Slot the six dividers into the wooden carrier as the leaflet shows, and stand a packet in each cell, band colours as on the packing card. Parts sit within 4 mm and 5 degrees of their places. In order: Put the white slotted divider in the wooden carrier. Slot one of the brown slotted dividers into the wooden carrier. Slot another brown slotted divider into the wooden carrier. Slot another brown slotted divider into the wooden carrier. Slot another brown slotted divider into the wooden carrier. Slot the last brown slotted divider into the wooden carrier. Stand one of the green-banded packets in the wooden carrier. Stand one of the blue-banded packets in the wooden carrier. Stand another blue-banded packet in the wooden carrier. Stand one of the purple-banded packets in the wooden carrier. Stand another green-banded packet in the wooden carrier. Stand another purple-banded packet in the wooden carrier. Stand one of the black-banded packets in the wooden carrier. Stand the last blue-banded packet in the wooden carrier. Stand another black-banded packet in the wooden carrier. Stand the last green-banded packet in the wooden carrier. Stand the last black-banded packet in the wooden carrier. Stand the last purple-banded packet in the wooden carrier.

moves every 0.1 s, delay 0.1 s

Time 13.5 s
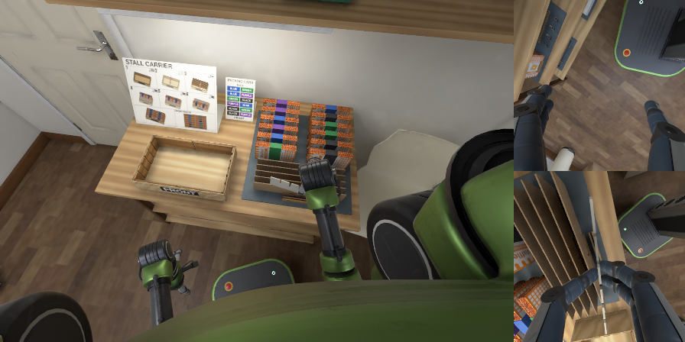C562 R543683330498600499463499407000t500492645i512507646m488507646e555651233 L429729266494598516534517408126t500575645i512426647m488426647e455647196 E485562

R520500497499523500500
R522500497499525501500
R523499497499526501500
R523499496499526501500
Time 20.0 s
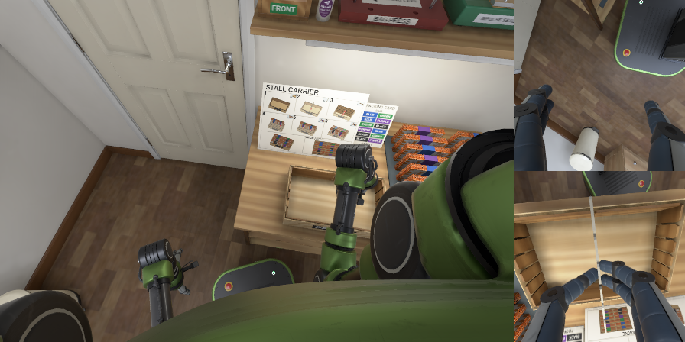C562 R577685324493600501402493517000t500491645i512507646m488507646e546654247 L429729266494598516534517408126t500575645i512426647m488426647e455647196 E485562

R499515499
R500515499
R500514499
R500510499
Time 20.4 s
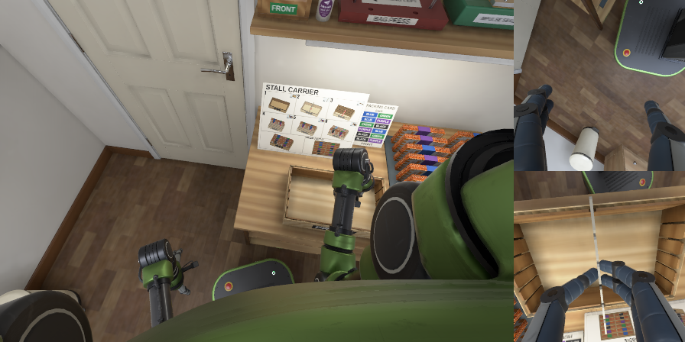C562 R576690324493600501402493517000t500491645i512507646m488507646e546654245 L429729266494598516534517408126t500575645i512426647m488426647e455647196 E485562

R500506500
hold
hold
Rt500506498m500493497
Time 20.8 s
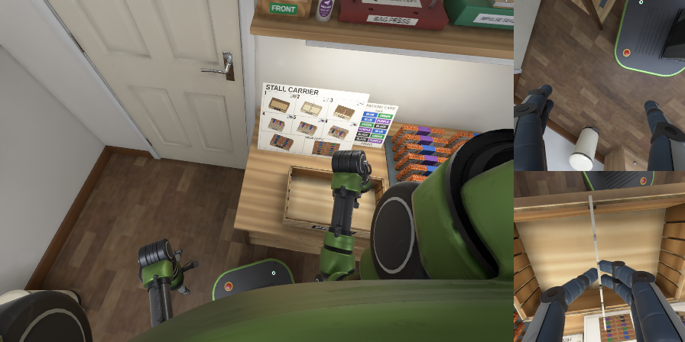C562 R576693325493600501402493517000t500491645i512507646m488507646e546654245 L429729266494598516534517408126t500575645i512426647m488426647e455647196 E485562

hold
R500499497
R500492497
R500484497
R500477498
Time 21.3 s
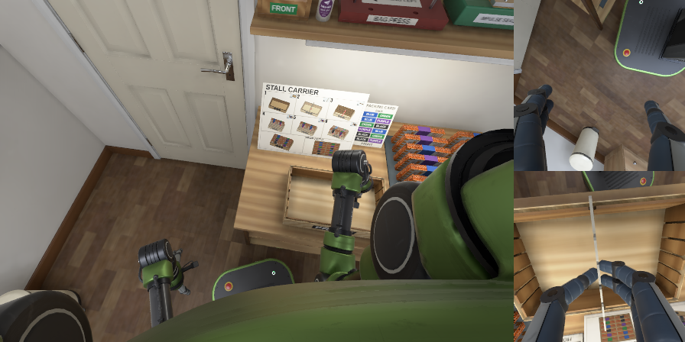C562 R576692324493600501402493517000t500491645i512507646m488507646e546654245 L429729266494598516534517408126t500575645i512426647m488426647e455647196 E485562

R500475500
R500482500
hold
hold
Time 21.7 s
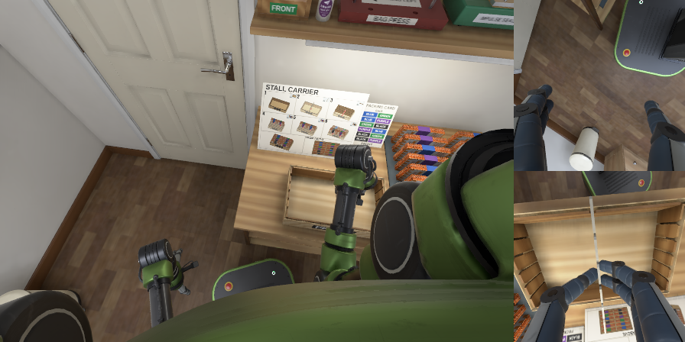C562 R576685325493600501402493517000t500491645i512507646m488507646e546654247 L429729266494598516534517408126t500575645i512426647m488426647e455647196 E485562

hold
hold
R499503500501500499500
R498506500503500499500
R498510500
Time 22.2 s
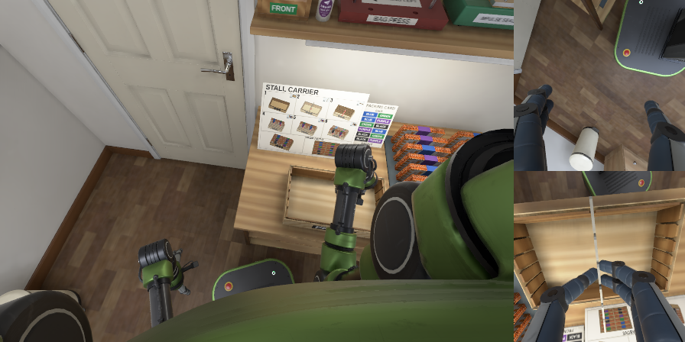C562 R576685325493600501402493517000t500491645i512507646m488507646e546654247 L429729266494598516534517408126t500575645i512426647m488426647e455647196 E485562

R499512499502500499500
R500513499
R500513499
R500513499
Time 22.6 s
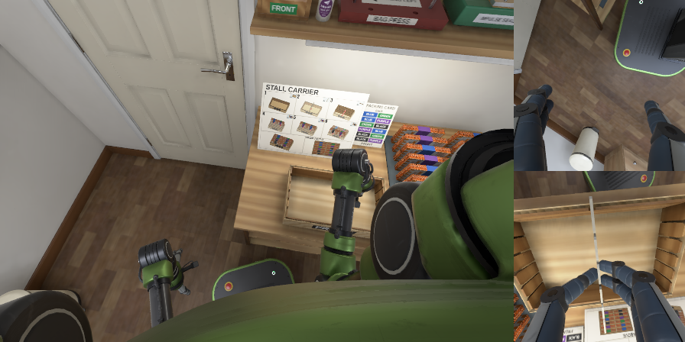C562 R576689325494600503402494517000t500491645i512507646m488507646e546654244 L429729266494598516534517408126t500575645i512426647m488426647e455647196 E485562

R500512500
hold
R500505499
hold
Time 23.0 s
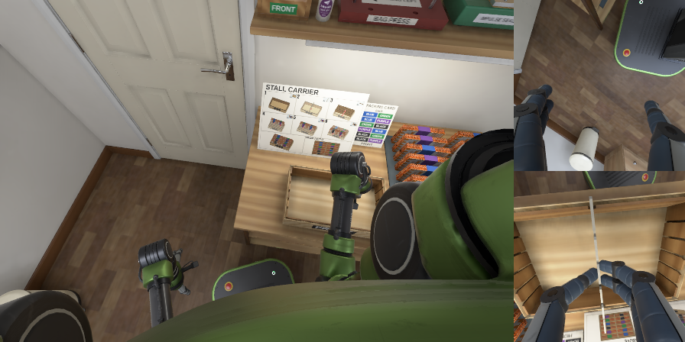C562 R576692325495600503402494517000t500491645i512507646m488507646e545654243 L429729266494598516534517408126t500575645i512426647m488426647e455647196 E485562

hold
hold
R500506500
R500512500499500500500
R500518499
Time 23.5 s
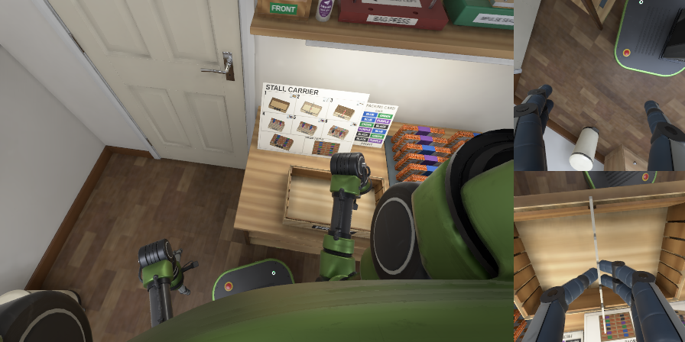C562 R576693325495600503402494517000t500491645i512507646m488507646e545654243 L429729266494598516534517408126t500575645i512426647m488426647e455647196 E485562

R499521499
R500523499
R500524499
R500523499
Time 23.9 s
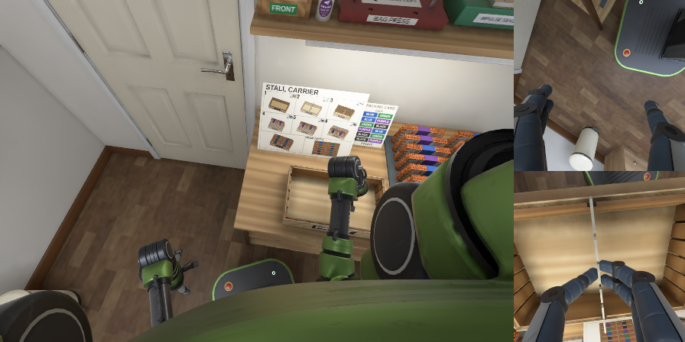C562 R576699325494600502402494517000t500491645i512507646m488507646e545653242 L429729266494598516534517408126t500575645i512426647m488426647e455647196 E485562

R500521500
R500515500
hold
hold
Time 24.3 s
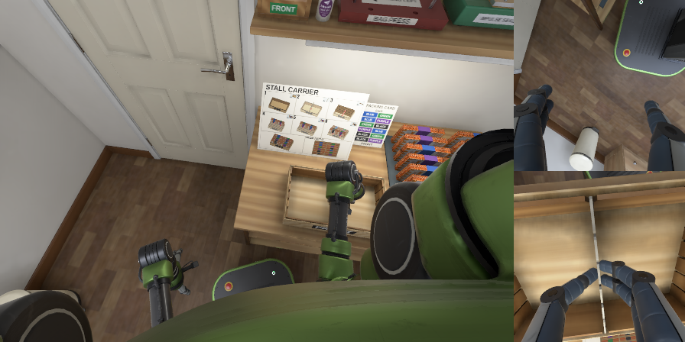C562 R576706325494600502402494517000t500491645i512507646m488507646e545653242 L429729266494598516534517408126t500575645i512426647m488426647e455647196 E485562

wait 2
R500501500t500503499i500497499m500497499
R500500499t500499500i500500501m500499500
Rt500498500i500502500m500502500
R500498499t500497500i500503500m500503500
R500494500t500496500i500504500m500504500
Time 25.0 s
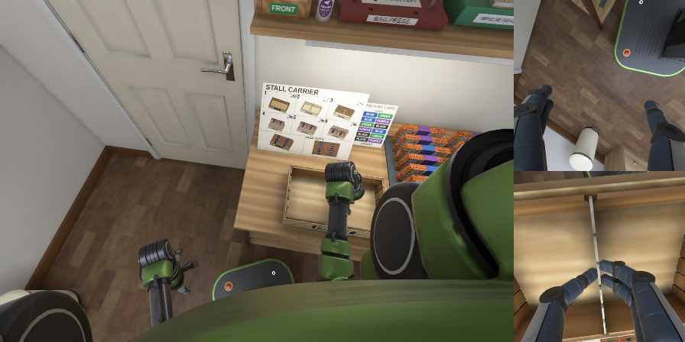C562 R576707325495600503402494517001t500490645i512508646m488508646e545653242 L429729266494598516534517408126t500575645i512426647m488426647e455647196 E485562

R500487500t500496500i500505500m500505500
R499478500500498500500t500496500m500505500
R497472499500496500500i500503500
R494474499500491500500
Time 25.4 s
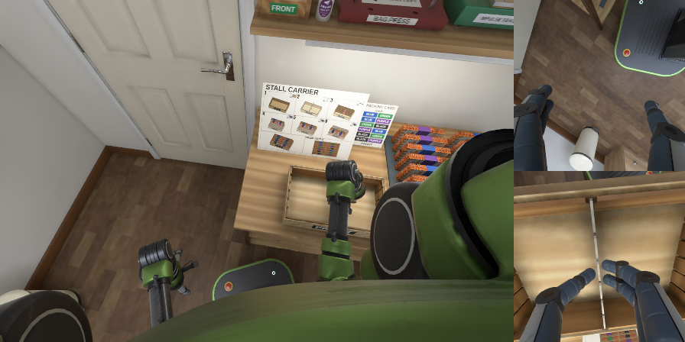C562 R576704325495600502402494517010t500486645i512512646m488512646e545653242 L429729266494598516534517408126t500575645i512426647m488426647e455647196 E485562

R492480498500487499500i500502501m500501501
R490488498500484499500
R489493498501482499500
R489496498501482500500
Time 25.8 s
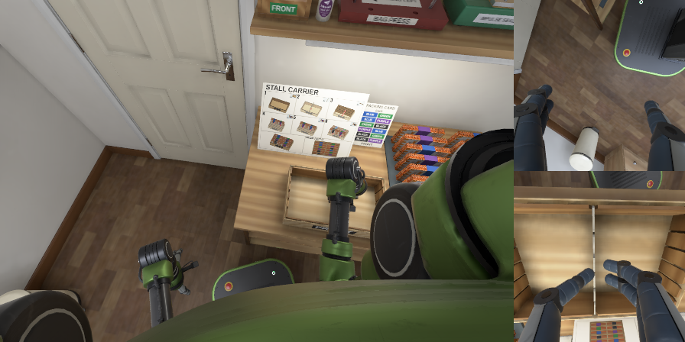C562 R574697324495600502400495505013t500484645i512515647m488515647e546653240 L429729266494598516534517408126t500575645i512426647m488426647e455647196 E485562

R489497498501482500500
R488498498500482499500
R488499498500481499500
R489499499500482499500
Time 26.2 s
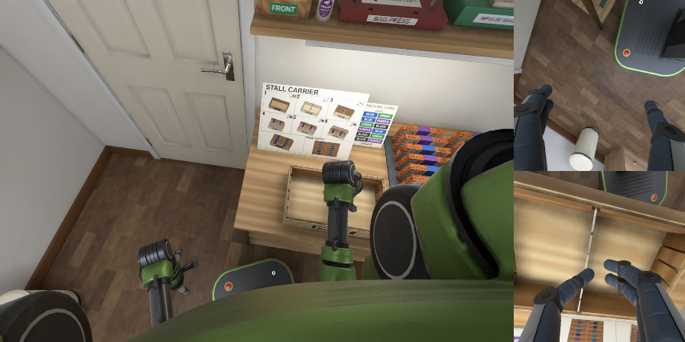C562 R570695324495600501401496485014t500484645i512515647m488515647e546652236 L429729266494598516534517408126t500575645i512426647m488426647e455647196 E485562

R492500499501487500500
hold
R498500499
R499500499500499500500
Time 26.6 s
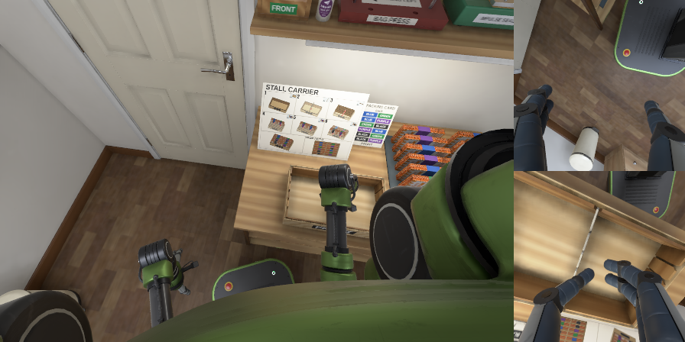C562 R567695324496600501405496469014t500484645i512515647m488515647e547651233 L429729266494598516534517408126t500575645i512426647m488426647e455647196 E485562

hold
hold
R498499500499498500500
R496498501499495499500
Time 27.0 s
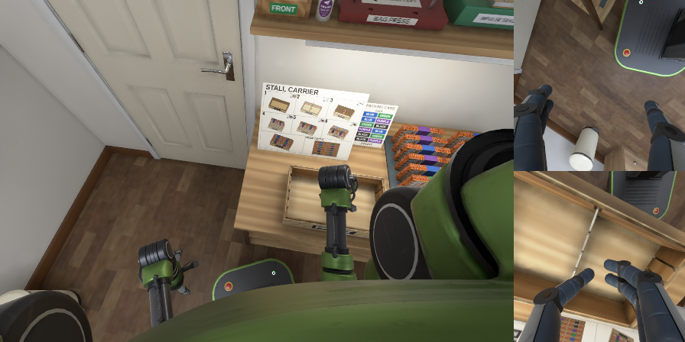C562 R567695323496600501405496468014t500484645i512515647m488515647e547651232 L429729266494598516534517408126t500575645i512426647m488426647e455647196 E485562

R492497501498491498500
R489497501498487497500
R487497501498484497500
R486497501498481498500
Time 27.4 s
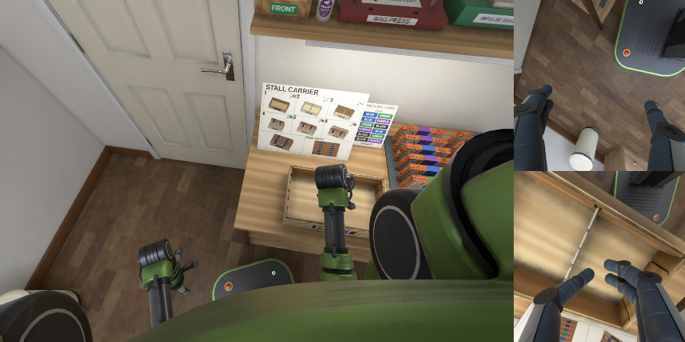C562 R565695324498600498409498459014t500484645i512515647m488515647e548651232 L429729266494598516534517408126t500575645i512426647m488426647e455647196 E485562

R486498500499480498500
R486499499499479499500
R486500498500479500500
R487500498500479500500
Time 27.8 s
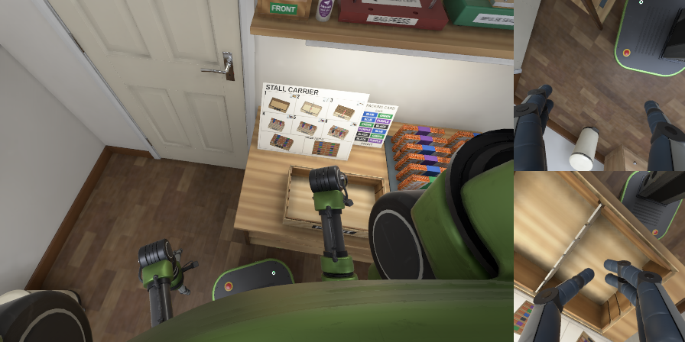C562 R560694324501600497420499440014t500484645i512515647m488515647e550650230 L429729266494598516534517408126t500575645i512426647m488426647e455647196 E485562

R487500497501479501500
R487501497501479501500
R487501497502479502500
R488501497502479502500
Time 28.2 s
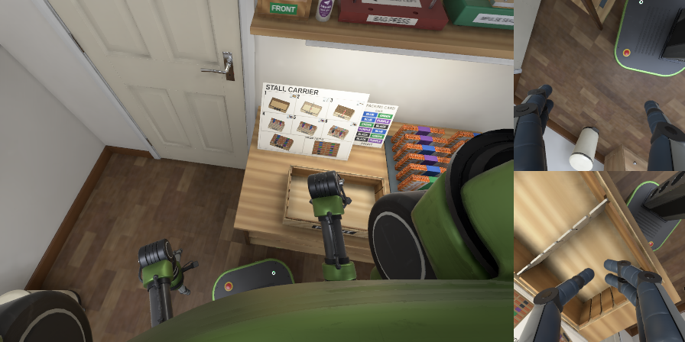C562 R556694323501600497436499423014t500484645i512515647m488515647e552649227 L429729266494598516534517408126t500575645i512426647m488426647e455647196 E485562

R488501496502479502500
R488501496502480501500
R489501496502480501500
R489501497502480501500
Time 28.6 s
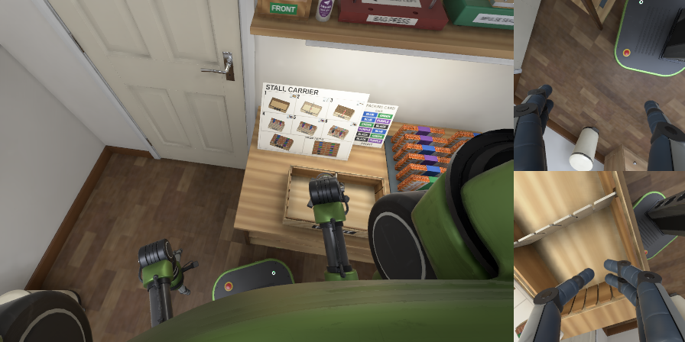C562 R552695322500600499455499411014t500484645i512515647m488515647e552647222 L429729266494598516534517408126t500575645i512426647m488426647e455647196 E485562

R490501497501480501500
R491501498501482500500
R493501498500485500500
R495500499500489499500
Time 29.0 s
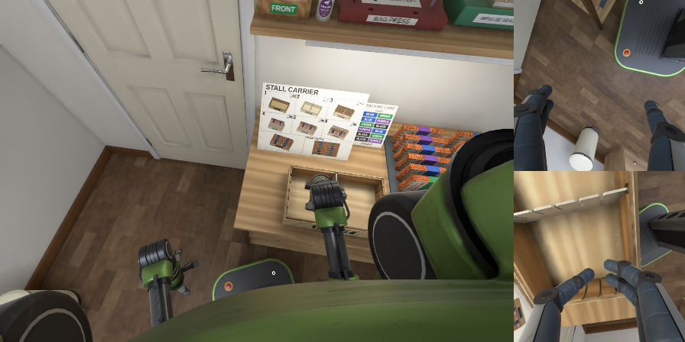C562 R549695322500600501475500403014t500484645i512515647m488515647e552646219 L429729266494598516534517408126t500575645i512426647m488426647e455647196 E485562

R497500499499493499500
hold
hold
hold
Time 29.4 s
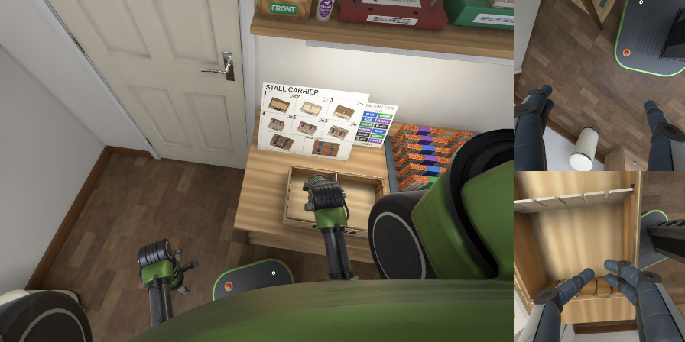C562 R548695321501600500483500401014t500484645i512515647m488515647e553645219 L429729266494598516534517408126t500575645i512426647m488426647e455647196 E485562

hold
B499498500
B497494500
B494488500
B491481500
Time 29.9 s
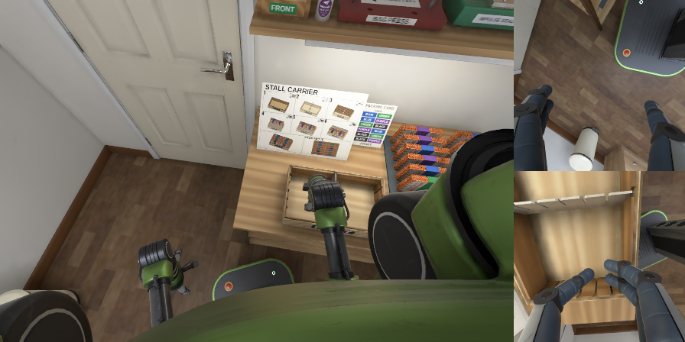C562 R549695321501600500483500401014t500484645i512515647m488515647e553645218 L430730266494598516534517408126t500575645i512426647m488426647e456647196 E485562

B488474500
B486468500
B483463500
B480457500
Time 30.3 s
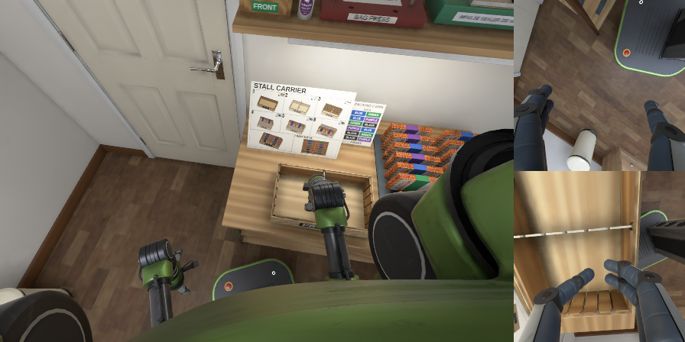C562 R548695321501600500483500401014t500484645i512515647m488515647e551645219 L430729266494598516534517408126t500575645i512426647m488426647e454647196 E485562

B478452500
B476448500
B474445500
B473441500
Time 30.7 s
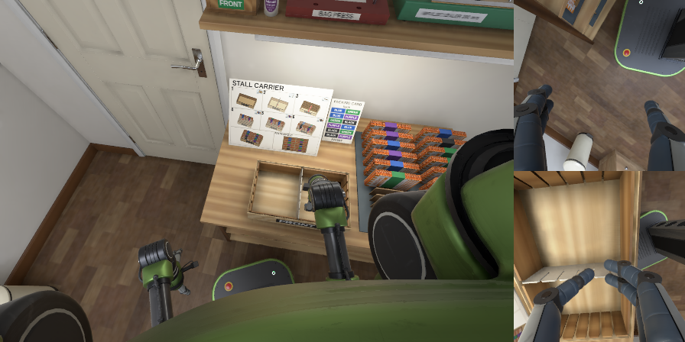C562 R548695321501600500483500401014t500484645i512515647m488515647e550645219 L430730266494598516534517408126t500575645i512426647m488426647e453647197 E485562

B472439500
B470437500
B470435500
B470434500
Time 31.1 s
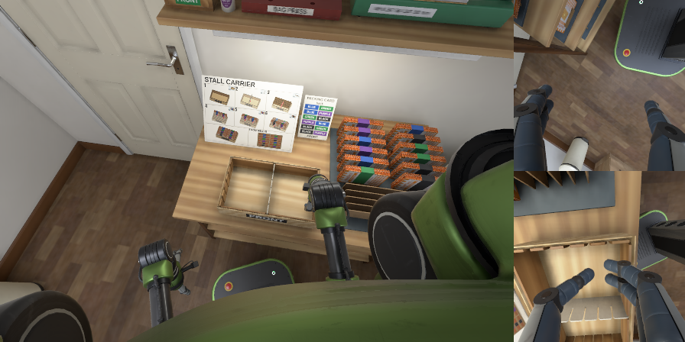C562 R548695321501600500483500401014t500484645i512515647m488515647e549645219 L429729266494598516534517408126t500575645i512426647m488426647e452647197 E485562

B470435500
B470436500
B471437500
B471439500
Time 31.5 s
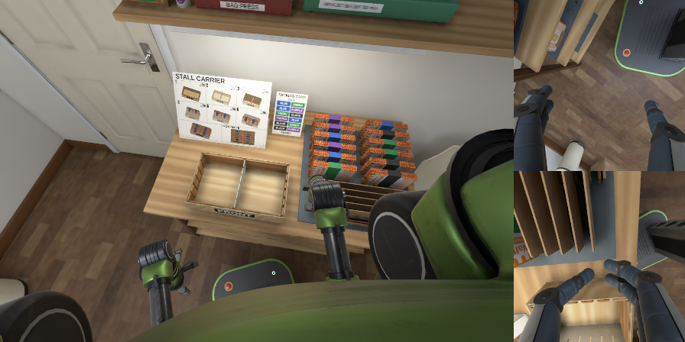C562 R548695321500600500483500401014t500484645i512515647m488515647e548645219 L429729266494598516534518408126t500575645i512426647m488426647e451647197 E485562

B473442500
B475445500
B476449500
B478453500
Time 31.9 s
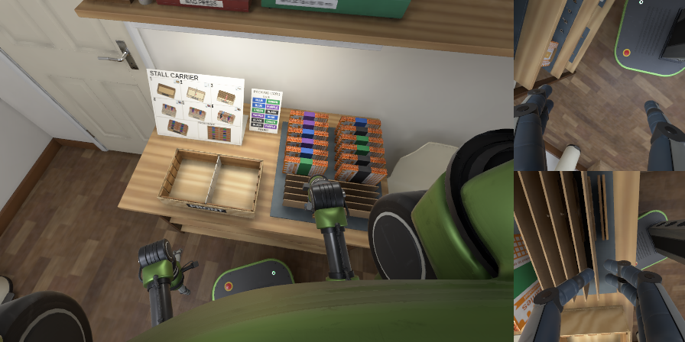C562 R548695321500600500483500401014t500484645i512515647m488515647e549645219 L429729266494598516534518408126t500575645i512426647m488426647e452647197 E485562

B481458500
B484464500
R498500501500500500500 B486470500
B488476500
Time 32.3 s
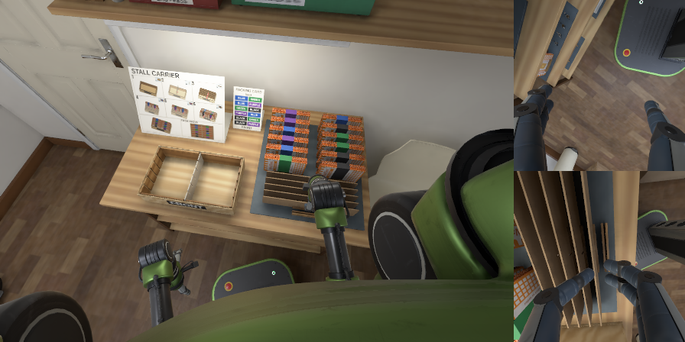C562 R547695321500600500483500401014t500484645i512515647m488515647e550645219 L429729266493598516534518408126t500575645i512426647m488426647e453647197 E485562

B491482500
B495489500
B498495500
hold
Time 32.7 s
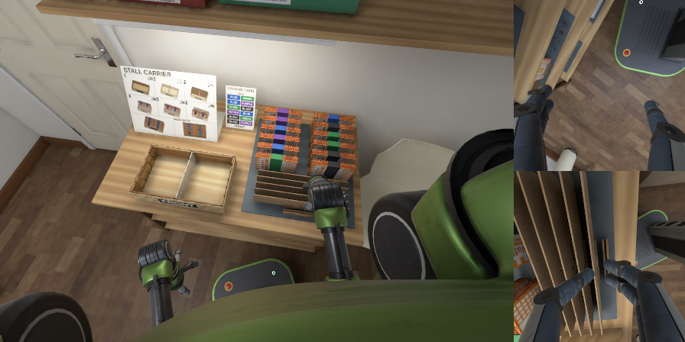C562 R547695322500600500483500401014t500484645i512515647m488515647e551645219 L428729266493598516534518408126t500575645i512426647m488426647e454647196 E485562

hold
hold
hold
hold
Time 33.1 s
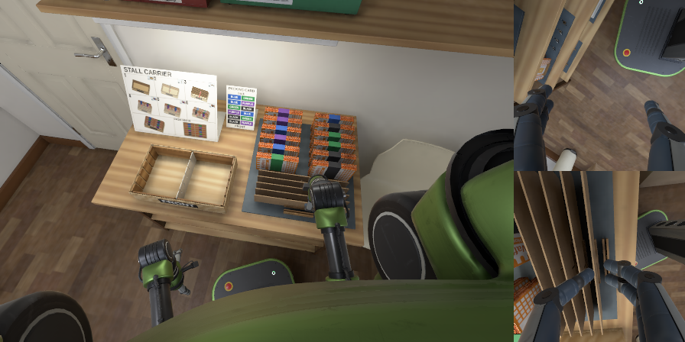C562 R548695321500600500483500401014t500484645i512515647m488515647e553645219 L429729266494598516534517408126t500575645i512426647m488426647e456647196 E485562

R502507502
R501514505
R501520507
R501522506
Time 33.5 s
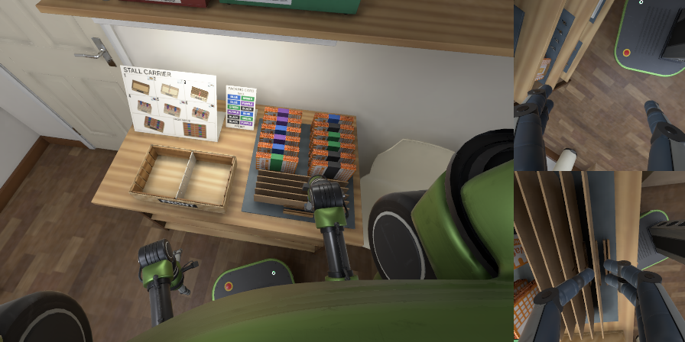C562 R548698322500600500483500401014t500484645i512515647m488515647e552646219 L429729266494598516534518408126t500575645i512426647m488426647e455647196 E485562

R501523504
R501523501
R500516500
R500509500
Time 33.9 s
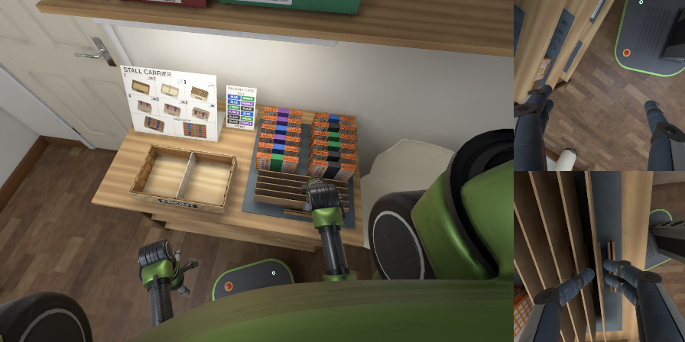C562 R549704324500600500483500401014t500484645i512515647m488515647e552646221 L429729266494598516534517408126t500575645i512426647m488426647e456647196 E485562

hold
hold
hold
Rt500503501i500495500m500495500
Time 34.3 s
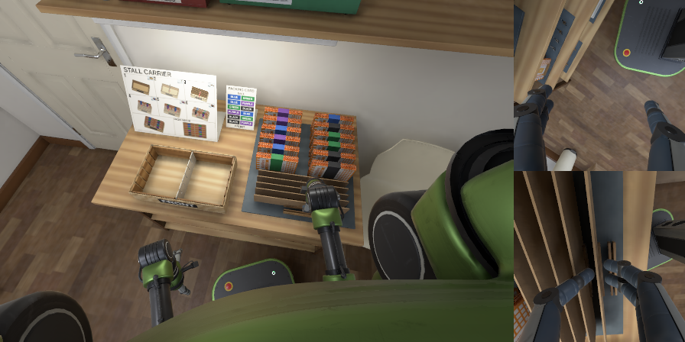C562 R548707324500600500483500401014t500484645i512515647m488515647e552647221 L429729266494598516534517408126t500575645i512426647m488426647e455647196 E485562

Rt500504501i500494500m500494500
hold
Rt500506500i500494500m500494500
Rt500506500i500494500m500494500
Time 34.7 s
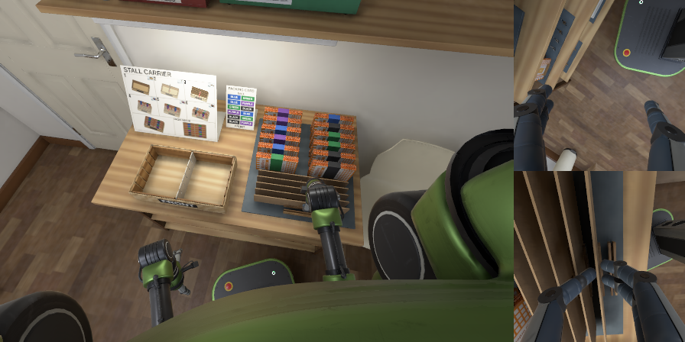C562 R548707324500600500483500401006t500487646i512510647m488510647e552647221 L429729266494598516534517408126t500575645i512426647m488426647e455647196 E485562

Rt500506500
Rt500503498i500498498m500498498
Rt500506496i500496497m500496497
Rt500509495i500493496m500493496
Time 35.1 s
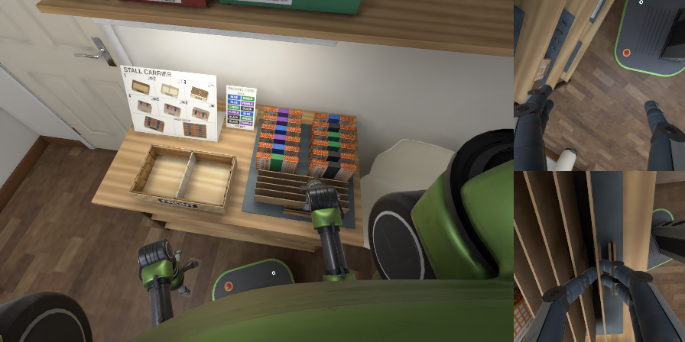C562 R548707324500600500483500401000t500490646i512507647m488507647e552646221 L429729266494598516534517408126t500575645i512426647m488426647e455647196 E485562

Rt500508496
R500498500
R500491500
R500483500
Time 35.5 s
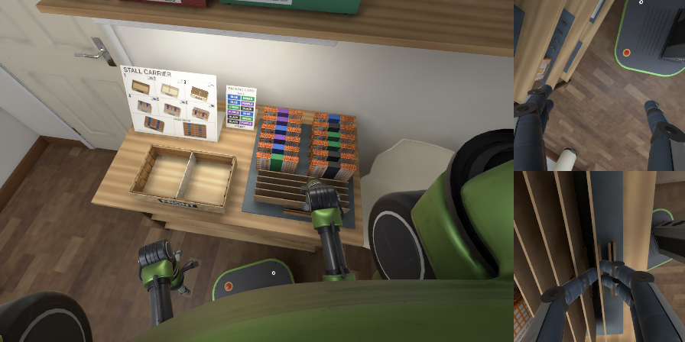C562 R548706324500600500483500401000t500491645i512507646m488507647e552646221 L429729266494598516534517408126t500575645i512426647m488426647e455647196 E485562

R498473500
R494465500
R488456501
R481452503
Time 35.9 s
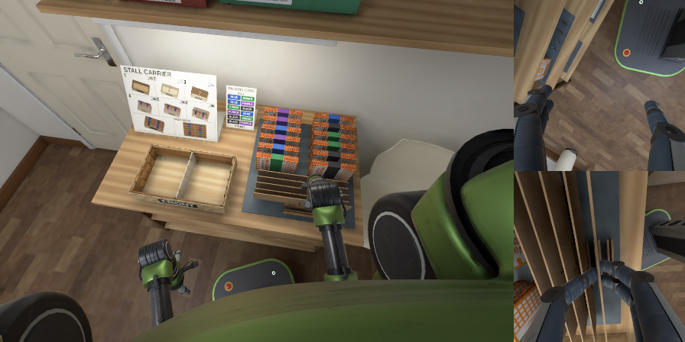C562 R548698324500600500483500401000t500491645i512507646m488507647e552646221 L429729266494598516534517408126t500575645i512426647m488426647e455647196 E485562

R471457504
R460467505
R448480506499500501500
R439490507
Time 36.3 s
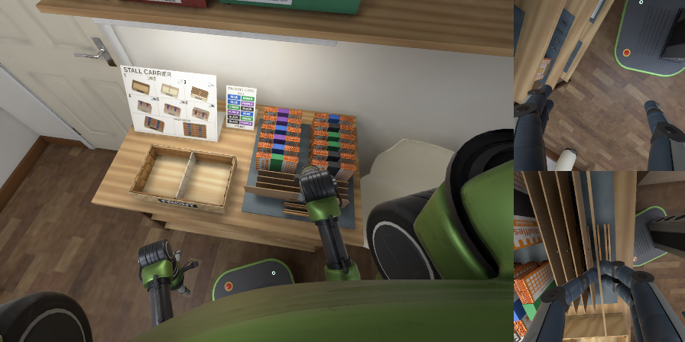C562 R538685325501600500483500401000t500491645i512507646m488507647e557648226 L429729266494598516534517408126t500575645i512426647m488426647e455647196 E485562

R431496507498500501500
R427499507
R425499508
R424499507498500501500
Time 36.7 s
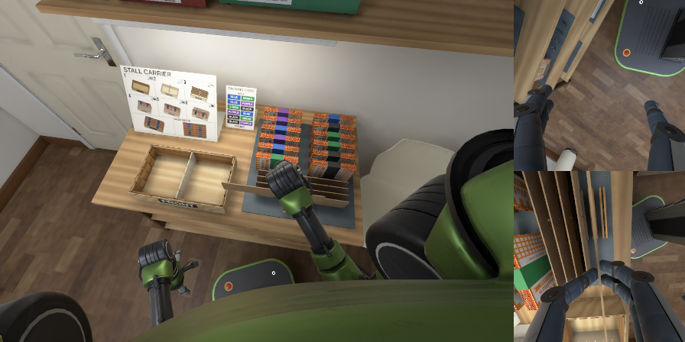C562 R517684328500600499483499401000t500491645i512507646m488507647e561652241 L429729266494598516534517408126t500575645i512426647m488426647e455647196 E485562

R424499507
R424499507498500501500
R424499507
R424499507
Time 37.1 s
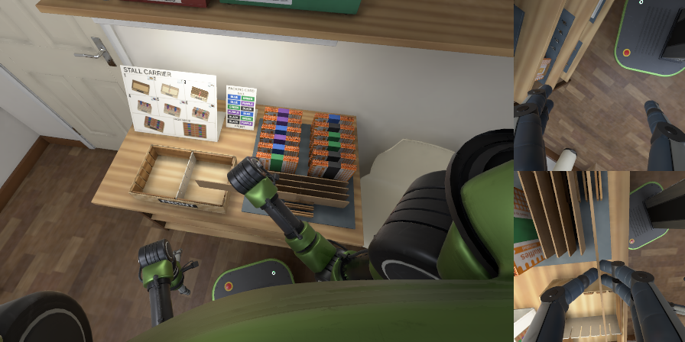C562 R493684330500600497483497401000t500491645i512507646m488507647e551655258 L429729266494598516534517408126t500575645i512426647m488426647e456647196 E485562

R424499507499500501500
R425499507498500501500
R425498507
R425498507
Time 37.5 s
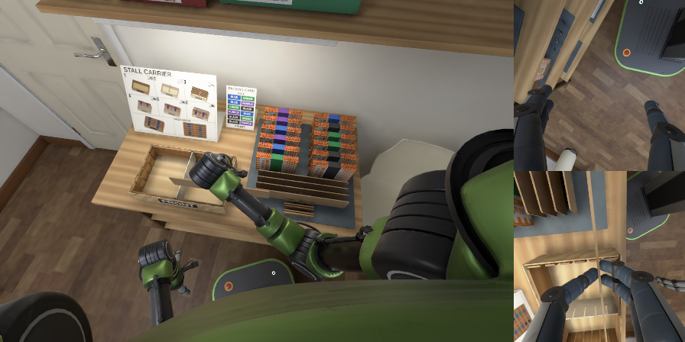C562 R468684333500600495483495402000t500491645i512507646m488507647e535654270 L429729266494598516534517408126t500575645i512426647m488426647e456647196 E485562

R426498507499500501500
R428498507
R433499506499500501500
R441500505499500501500
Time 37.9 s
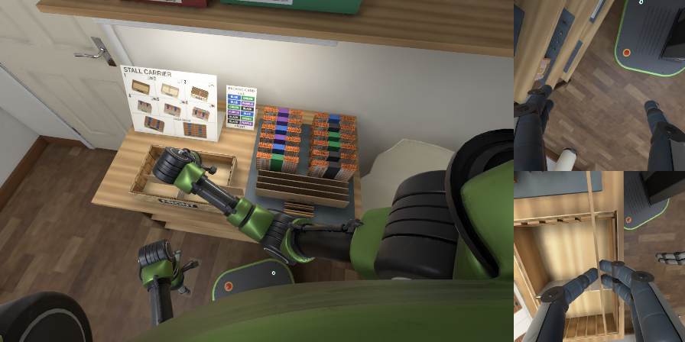C562 R445684336500600494483494402000t500491645i512507646m488507647e517647279 L429729266494598516534517408126t500575645i512426647m488426647e456647196 E485562

R455504504
R468507503
R483506501
R492503500
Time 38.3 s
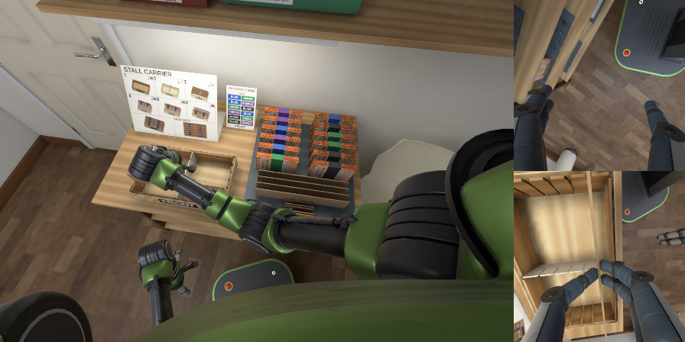C562 R430685338500600493483493402000t500491645i512507646m488507647e504640284 L430730266494598516534517408126t500575645i512426647m488426647e456647196 E485562

hold
R500500499500500501500
hold
hold
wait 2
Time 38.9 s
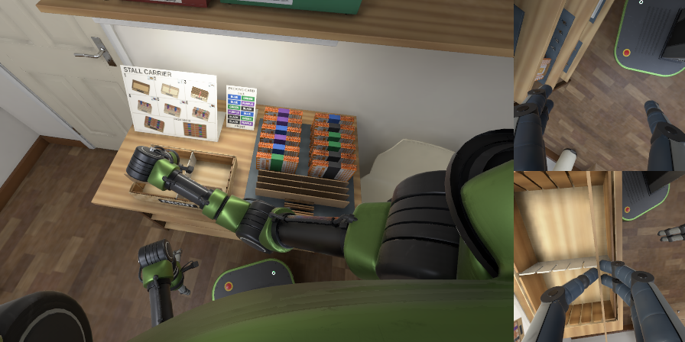C562 R429686338499600493483493402000t500491645i512507646m488507647e502639284 L429729266494598516534517408126t500575645i512426647m488426647e456647196 E485562

R502499500
hold
R502499499
R502499499
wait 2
R502503499
R502508499499500501500
R502512499
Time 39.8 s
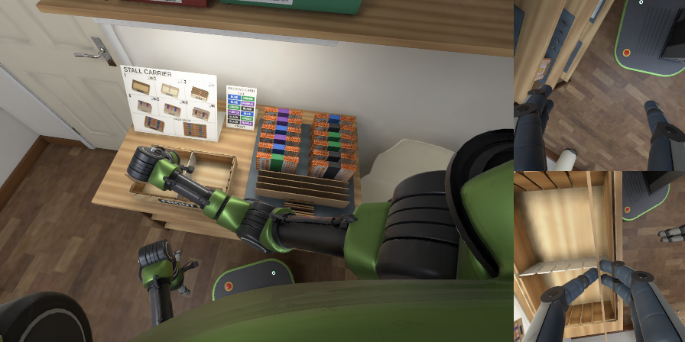C562 R429686338499600493483493402000t500491645i512507646m488507647e503639284 L429729266494598516534517408126t500575645i512426647m488426647e456647196 E485562

R502514500
R502514500
R502513500
R501510499
